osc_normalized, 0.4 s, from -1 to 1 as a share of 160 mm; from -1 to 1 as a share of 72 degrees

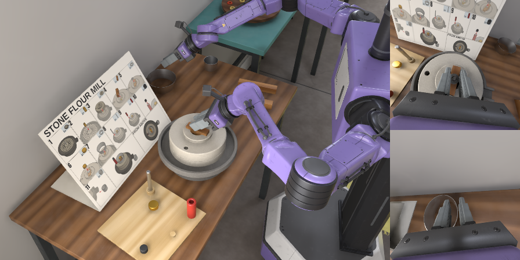R 742 -222 72, 76 12 -64, -5 -97 -24, 22. L 537 167 164, 70 -12 -70, -16 -99 0, 22. Camera 358 1040 1065, 14 -67 -72, -98 -21 0

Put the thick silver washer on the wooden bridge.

[0.000, 0.000, 0.000, 0.000, 0.000, 0.000, 0.54, 0.000, 0.001, -0.009, -0.003, -0.001, 0.000, 0.62]
